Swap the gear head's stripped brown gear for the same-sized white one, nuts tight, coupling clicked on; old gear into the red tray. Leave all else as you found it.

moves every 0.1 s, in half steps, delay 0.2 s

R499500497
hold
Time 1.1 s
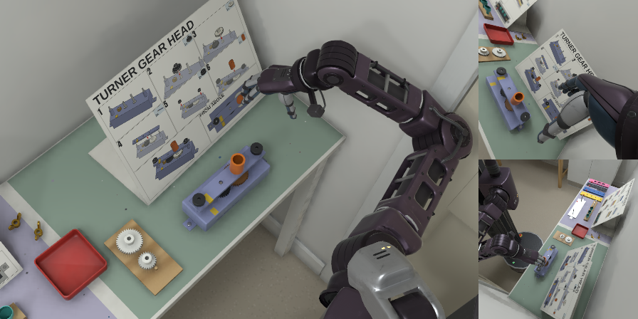C560 R537765430500600500405500533081t513490603i518589604m503590605r489590602l476588586e615751407

Ri501500500r500491501l500498501
Rm501500500r500464495l502480506
Ri502500500m502500500r502446473l505455497
Rr502456456l506448473
Rl504466460
hold
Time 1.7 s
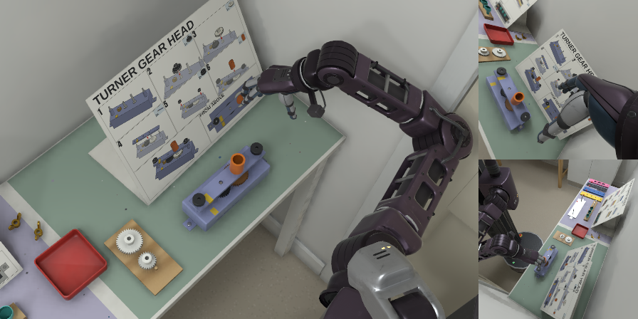C560 R537765430500600500405500533081t513490603i519589604m504590605r489554597l478566591e615751407

Rl500500488
Rr500500498l501500497
Rr500500498l501500498 B502501495
B507505484
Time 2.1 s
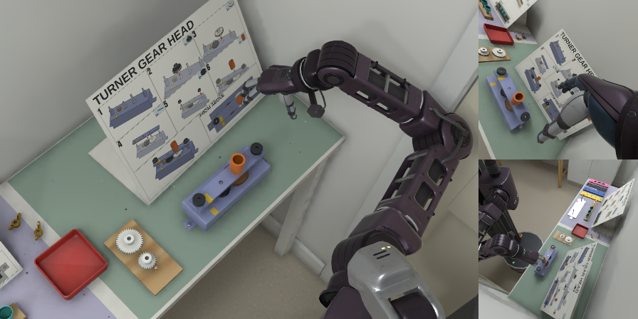C560 R537765430500600500405500533081t513489603i520589604m505590605r491533559l482532552e615751407

Rr500500498 B515509468
B522513453
Rl500501499 B528516440
R496500501 B532518431
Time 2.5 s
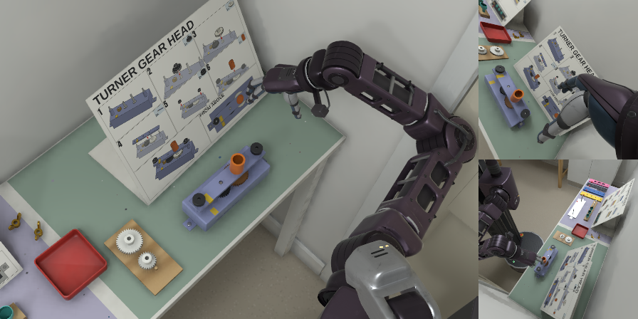C560 R540765431500600500407500537081t513489603i520589604m505590605r491533557l483532551e617751404

Rr500501499 B534519427
B534519428
B532518432
B528515440
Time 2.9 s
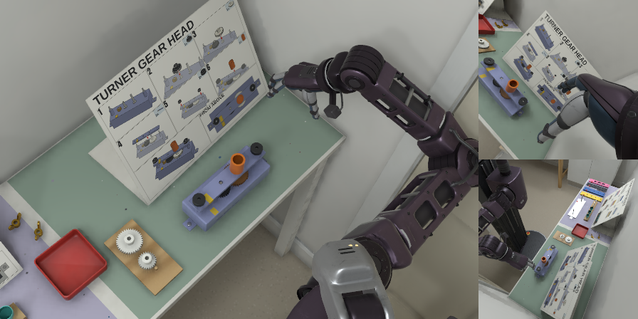C560 R550765433500600500416500554081t513489603i520589604m505590605r491533556l482533550e622751392

B521512453
B514509468
B507505484
hold
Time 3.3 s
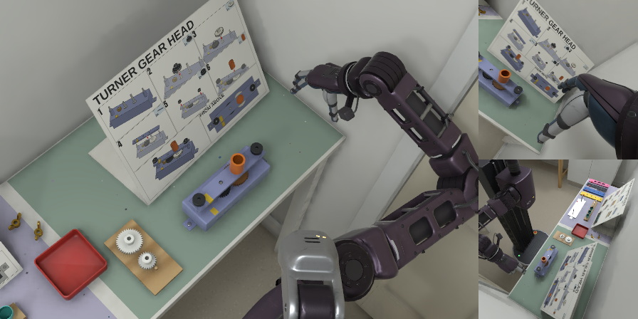C560 R561765434500600500426500567081t513489603i520589604m505590605r492534556l482533550e624751381

hold
B500500500
hold
R496500498
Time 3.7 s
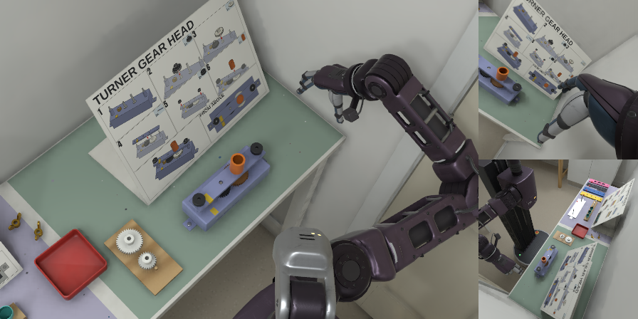C560 R563765434500600500428500570081t513489603i520589604m505590605r492534556l482533550e624751379

Re502492496
Re504488492
hold
Re505482490
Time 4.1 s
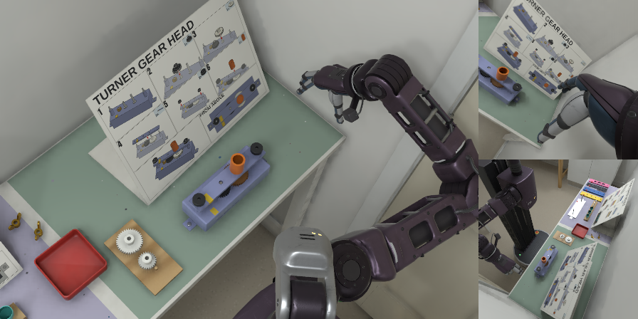C560 R563765434500600500428500570081t513489603i520589604m505590605r492534556l482533550e624751379

Re505478490
Re505472488
Re505474488
Re505470488
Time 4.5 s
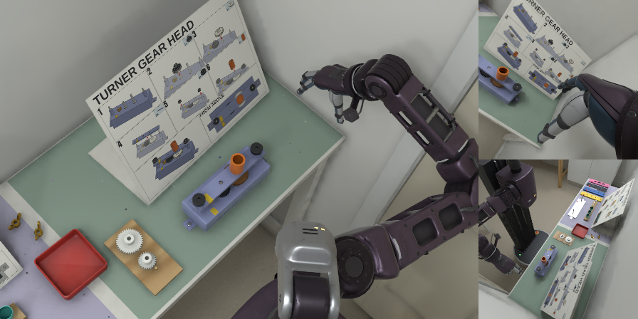C560 R563765434500600500428500570081t513489603i520589604m505590605r492534556l482533550e625747377

Re505468488
Re505466488
Re503468488
Re503464488
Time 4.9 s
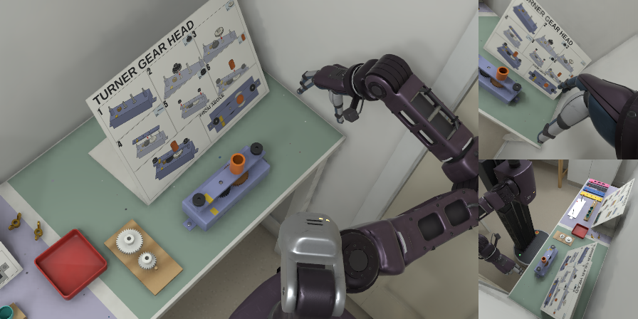C560 R563765434500600500428500570081t513489603i520589604m505590605r492534556l482533550e626742375

Re503460490
Re503462490
Re502464492
R496500500e502462494
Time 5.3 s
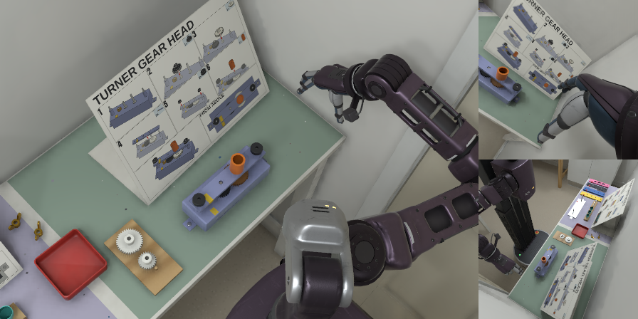C560 R563765434500600500428500570081t513489603i520589604m505590605r492534556l482533550e627735373

Re502462494
Re502460496
Re500464496
Re500462496
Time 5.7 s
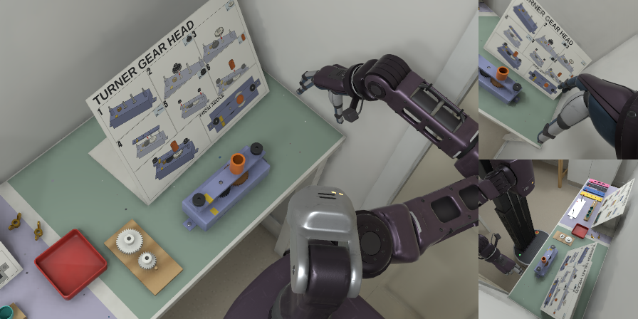C560 R563765434500600500428500570081t513489603i520589604m505590605r492534556l482533550e627728372

Re500458498
Re500458500
Re500462500
R498498498e498464500
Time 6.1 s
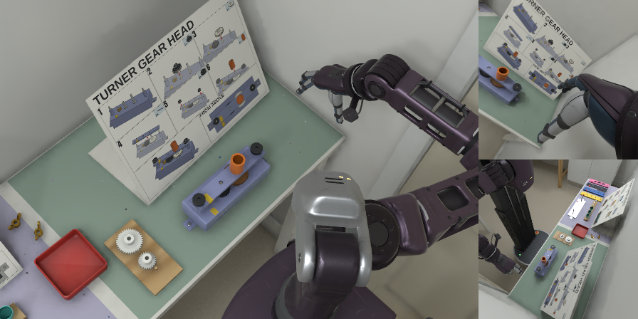C560 R563765434500600499428500570081t513489603i520589604m505590605r492534556l482533550e627720371

Re498458502
Re496458504
Re496466504
R496498500
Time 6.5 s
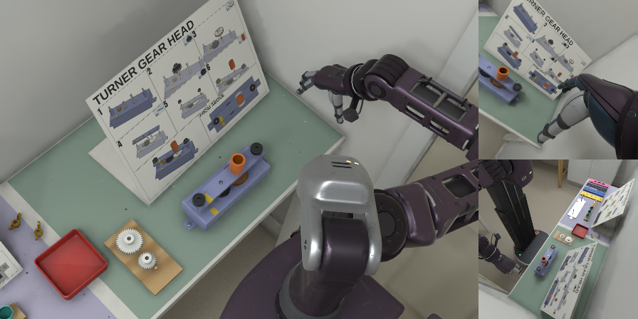C560 R563765434500600500428500570081t513489603i520589604m505590605r492534556l482533550e627713371

Re498482504
hold
R498496498e500484502
R498498498
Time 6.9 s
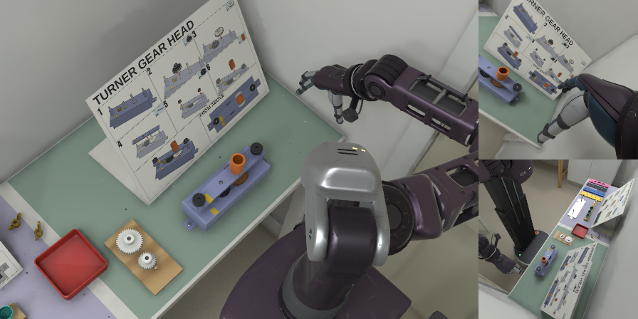C560 R563765434500600500428500570081t513489603i520589604m505590605r492534556l482533550e626708372

hold
hold
R465498486500496500500t500503501i500496501m500496500e492514506
R430498472500494500500t500512501i500485501m500488500e481534515
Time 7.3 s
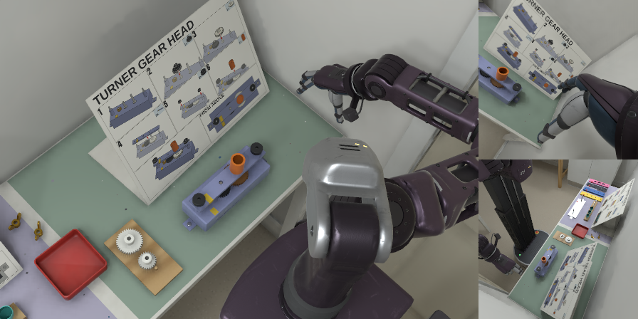C560 R563765434500600500428500570081t513489603i520589604m505590605r492534556l482533550e626706373

R404498462500492500500m500488500e469552524
R395500460500492500500t500513500i500489500m500488500e464546534
R393506460500490500500t500511500i500490500m500488500e459526551
R395514460500490500500t500506500i500495500m500490500
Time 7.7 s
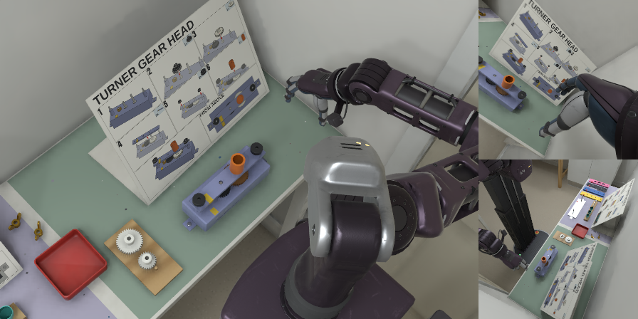C560 R553765430500600500426501567067t513499605i520576606m505580605r492534556l482533550e623711375

R406534464500490502500t500507500i500496500m500495500
R418556467500490502500t500506500i500498500m500498500
R436580474500490502500t501523496i499489499m500491498r500500498l500500499
R455592481500490502500t500506499i500496499m500496499r500500499l500499500
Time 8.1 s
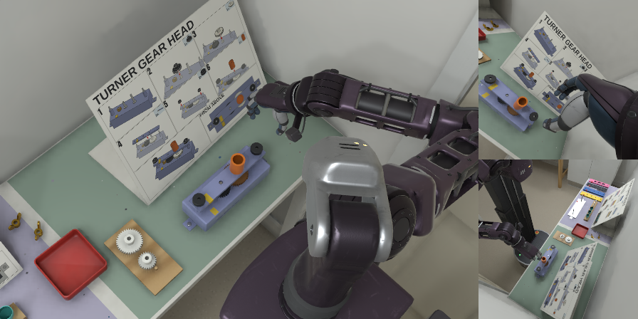C560 R534768423501600500422501563047t513509605i520568606m505568605r492534556l482533550e614715386

R473590488500490502500t500496500i500501500m500501500l500500501
R486578493m500504501r500500501l500500501
R494548496500496500500
hold
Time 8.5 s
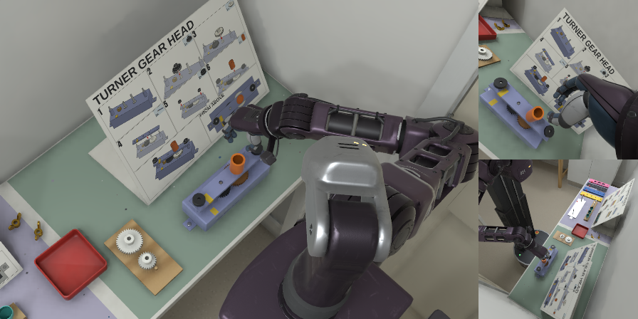C560 R524784419500600500418500557032t513519603i519563605m505564604r492534555l482533550e606727386

R500504498
hold
hold
R500524498
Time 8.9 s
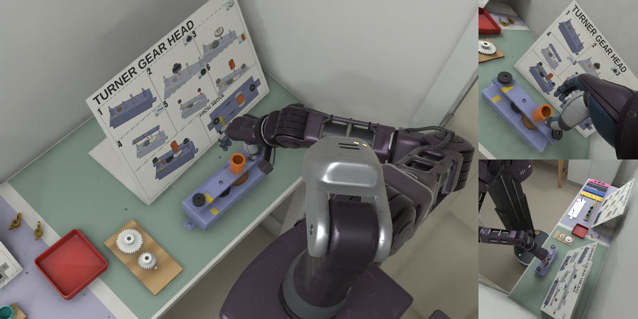C560 R524790419500600500417500556042t513512604i520566605m505566605r492534556l482533550e605731384

R500548498500498500500
R500556498
R500546498t500506500i500494500m500494500
R500530498t500512500i500488500m500488500
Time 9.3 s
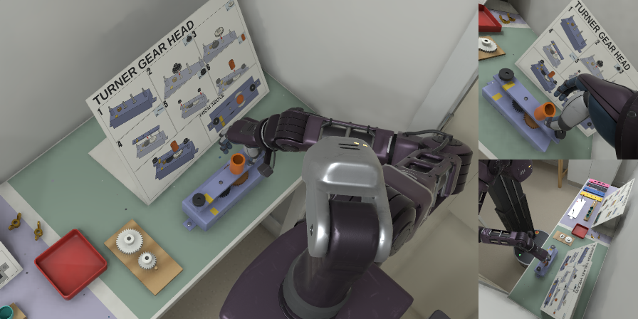C560 R524794418500600500417500556042t513512604i520566605m505566605r492534556l482533550e604733383

R498514498t500512500i500488500m500488500
R498504500t500511500i500494500m500490500
Rt500503499i500497499m500499499
Rt501513496i499493497m500495497r500500498l500500498
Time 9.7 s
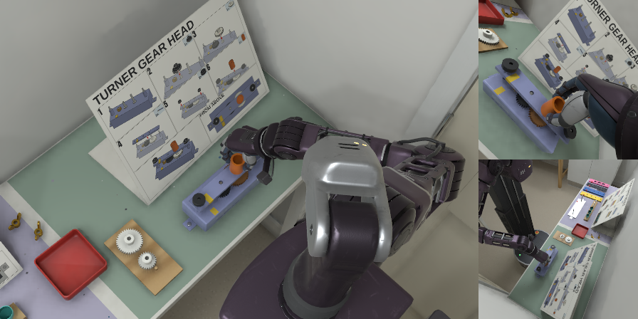C560 R524801418500600500417500555026t513519605i520558606m505558606r492534556l482533550e602736381

Rt502523492i498488496m500491495
Rt502525491i498487496m500489495r500500497l501500498
Ri498487496m499488495l501501498
Rt503524492i498486496m499488496r500500498
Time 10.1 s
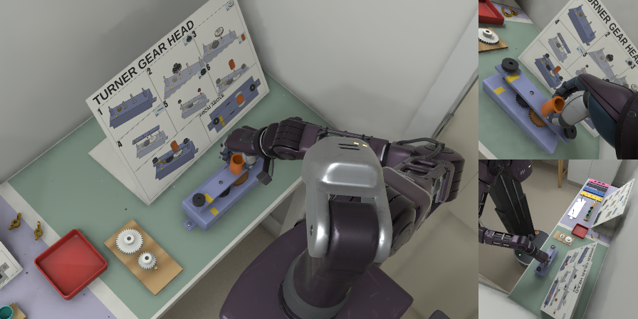C560 R524801418500600500417500555024t512521604i520557605m505557605r492534554l482533548e602736381

Rr500500498l500500498
Rr500500498l500500498
hold
Rt503526491m500488495r500500498l500500498
R498494498t503527490i498486496r500500498l500501498
R498490498
R498484498i498485495m500487495r500501498
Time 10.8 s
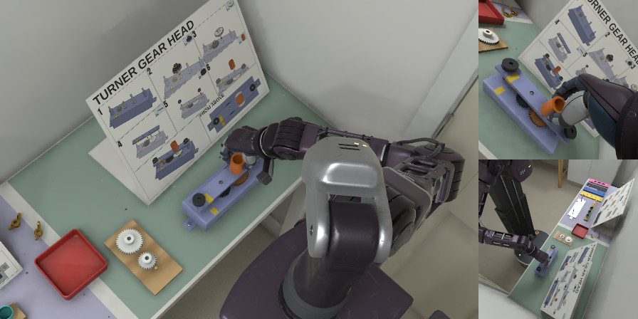C560 R524801418500600500417500555023t512521604i520556605m505556605r492534550l482534545e602736381

R498478498l500501499
R498470498
R498464498
R500466498r500501499
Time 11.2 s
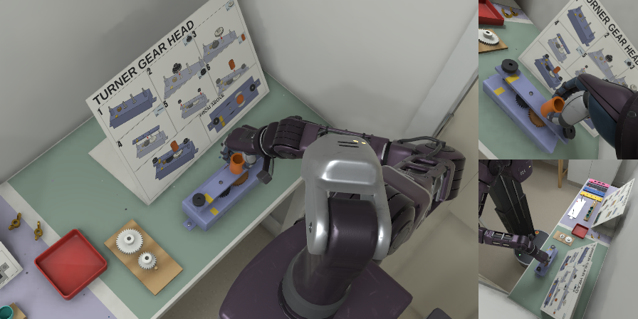C560 R524800418500600499417500555023t512521604i520556606m505556605r492534548l482535543e603735382

R500470498
R500480500
hold
hold
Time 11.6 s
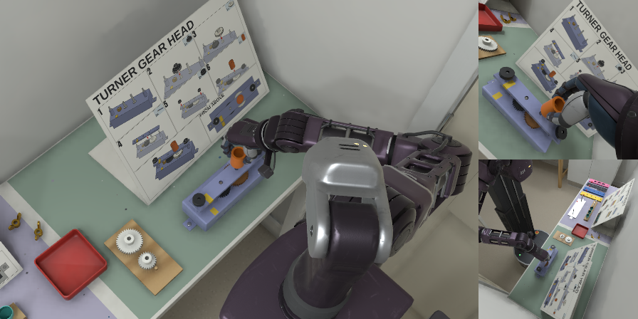C560 R524793419500600500417500555023t512521604i520556605m505556605r492535547l482535543e604732383

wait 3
R498498498
hold
hold
R498500498
hold
hold
R511500521500508500500
R527500546500516500500
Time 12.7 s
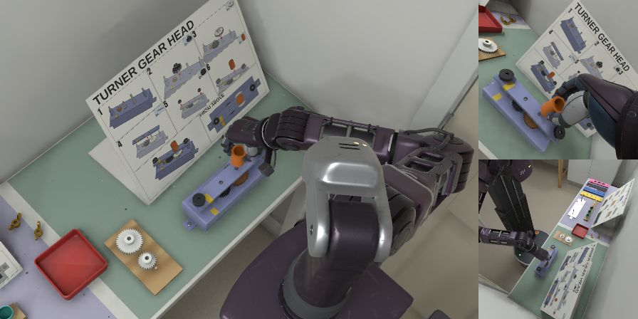C560 R524792418500600500417500555023t512521604i520556605m505556605r492535547l482535543e605731384

R541500574500524500500
R547502585500528500500
R549514589500530500500
R545532581502530500500
